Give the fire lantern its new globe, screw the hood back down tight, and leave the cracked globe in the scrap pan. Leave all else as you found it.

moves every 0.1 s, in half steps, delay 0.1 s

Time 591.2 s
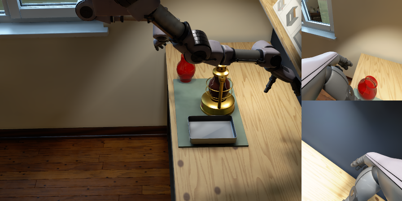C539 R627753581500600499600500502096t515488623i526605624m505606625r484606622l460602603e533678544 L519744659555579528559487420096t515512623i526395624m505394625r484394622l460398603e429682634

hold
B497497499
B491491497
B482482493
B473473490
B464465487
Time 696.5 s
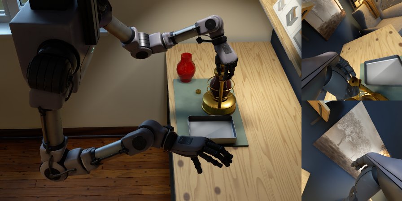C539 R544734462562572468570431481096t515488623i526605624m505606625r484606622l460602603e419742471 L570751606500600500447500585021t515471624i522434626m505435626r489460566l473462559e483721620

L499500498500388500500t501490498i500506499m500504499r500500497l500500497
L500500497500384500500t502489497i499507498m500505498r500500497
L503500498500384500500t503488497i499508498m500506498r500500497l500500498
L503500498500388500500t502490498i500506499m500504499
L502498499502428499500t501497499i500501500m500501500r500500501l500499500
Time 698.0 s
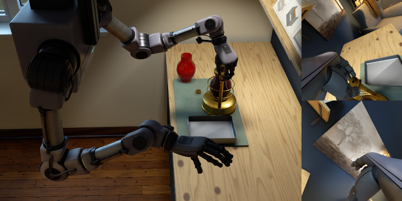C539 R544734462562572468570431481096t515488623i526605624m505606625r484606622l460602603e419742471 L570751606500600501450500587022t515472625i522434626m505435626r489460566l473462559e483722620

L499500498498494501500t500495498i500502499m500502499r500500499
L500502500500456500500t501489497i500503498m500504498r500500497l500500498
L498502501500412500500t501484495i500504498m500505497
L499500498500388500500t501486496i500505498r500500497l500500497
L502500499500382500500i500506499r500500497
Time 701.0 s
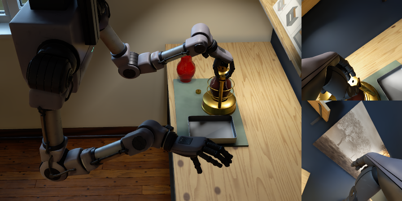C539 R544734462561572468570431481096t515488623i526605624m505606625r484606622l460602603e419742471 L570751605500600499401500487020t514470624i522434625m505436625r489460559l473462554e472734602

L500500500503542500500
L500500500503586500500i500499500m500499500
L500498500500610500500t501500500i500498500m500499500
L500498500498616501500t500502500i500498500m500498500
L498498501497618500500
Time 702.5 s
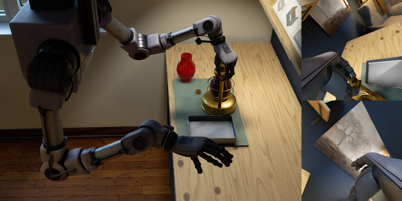C539 R544734462562572468570431481096t515488623i526605624m505606625r484606622l460602603e419742471 L570750606499600500435499576020t515471624i522436625m505435626r489460563l473462557e481723620

L502496499500382500500t501489497i500506499r500500497l500500498
L502496499502382499500r500500497l500500498
L503496500502388499500r500499497l500499498
L500496500502428499500r500499497l500499498
hold
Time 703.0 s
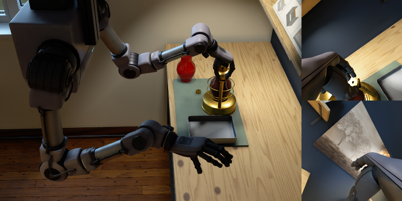C539 R544734462561572468570431481096t515488623i526605624m505606625r484606622l460602603e419742471 L570750605500600499401500487020t515471624i522436625m505435626r488459558l473462554e472734602

L501496502r500499499l500499498
hold
L501496502t501491498i500504499m500506498
L501498502t500497499i500501499m500502499l500500501
L501500502500508500500t500500499i500499500m500499500r500501500l500501501
L501500502500536500500t500501500
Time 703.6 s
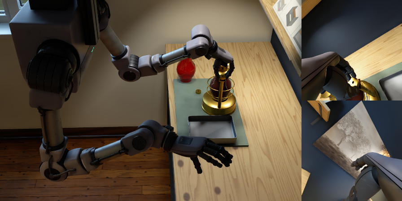C539 R544734462562572468570431481096t515488623i526605624m505606625r484606622l460602603e419742471 L570750605500600500402500482021t515471624i522436625m505435626r488458556l472461552e472735598

L500500503500564500500i500499500m500499500
L498500504500582500500i500498500m500498500
L498500501500588500500t500501500i500496500m500496500
L500500500500588500500t500502500
L498500501498588501500i500498500r500500501l500500501
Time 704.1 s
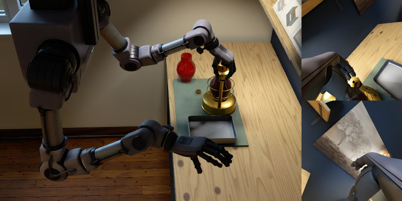C539 R544734462562572468570431481096t515488623i526605624m505606625r484606622l460602603e419742471 L570750606500600501407500536026t515473624i522433625m505432626r488459556l473462552e473730613

L498500501498590501500t500501500r500501505l500501504
L498500501497584500500t500497500i500502500m500503499r500501509l500501507
L499500498497554500500t500494500i500505500m500507499
Li500505500
Lt500500499i499505500m500505500
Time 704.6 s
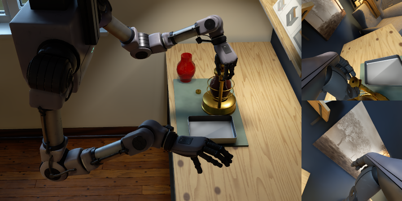C539 R544734462562572468570431481096t515488623i526605624m505606625r484606622l460602603e419742471 L570750606500600500451500587024t515473625i522433625m505434625r489460565l473463559e483721620

L500502500498500501500t501497499i500502499m500501499
L500500500t501491498i500504499m500502499r500500499l500500498
L498498501500494500500t501485497i500505498m500504498r500500497
L500498500501454502500i500506498m500505498l500500497
L500498500501412502500i499508498m500506498r500500497
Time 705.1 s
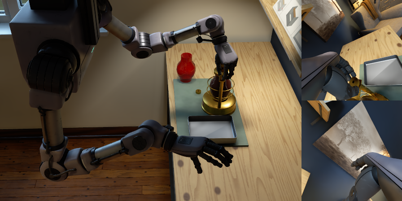C539 R544734462562572468570431481096t515488623i526605624m505606625r484606622l460602603e419742471 L570750606500600500451500587020t515471624i522435626m505436625r489460564l473462558e483721620

L500498497500388500500r500500497l500500498
L502496499500382497500t502488496l500500498
L502496499500384497500r500500497l500500498
L502496499502390499500
L502498499500428500500t502487497r500499497l500499498
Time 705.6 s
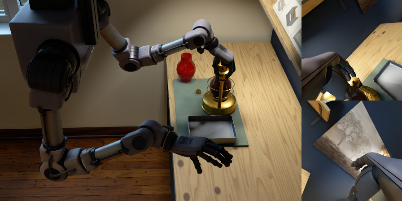C539 R544734462561572468570431481096t515488623i526605624m505606625r484606622l460602603e419742471 L570750606500600499401500514019t514470624i522435626m505437625r489460560l473462554e472732609

hold
L501500502503496500500
Lr500499499l500499499
hold
L500498500t503485496i499508498m500506498r500498499l500499499
